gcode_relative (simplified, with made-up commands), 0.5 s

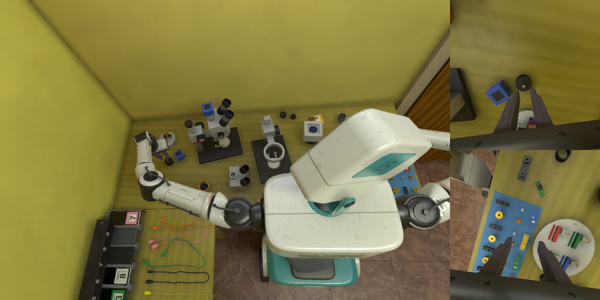R 339 -280 118, 0 0 -100, 98 19 0, 57. L 442 673 78, 17 4 -99, -26 96 0, 24. Base. Camera -135 156 1240, 45 15 -88, 2 -99 -16

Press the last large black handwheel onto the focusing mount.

T2 G91 G1 X-0.2 Y-2.7 Z-28.0
